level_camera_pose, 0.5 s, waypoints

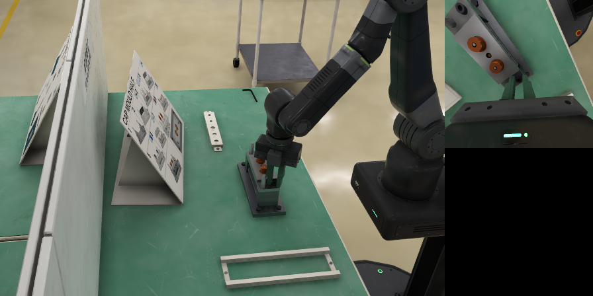R 174 827 1072, 1 100 1, 93 0 -37, 15. Base. Camera 917, 2 56 83, 100 -4 0
R543707518501600501593500463015 B500500500

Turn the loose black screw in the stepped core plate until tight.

R543705518500600500600500494016
